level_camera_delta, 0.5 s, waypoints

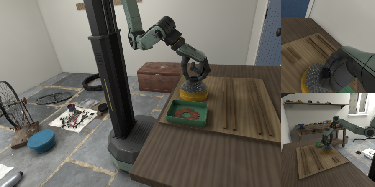R 211 336 729, 0 100 2, 97 0 -24, 37, tips 19 28 149, 31 83 150, 8 85 149, -13 51 67. Base. Camera 1298, -6 48 88, 99 12 0

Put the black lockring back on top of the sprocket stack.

R501500499499578501485t501512498i499495499m500495498r500499501 B500500500
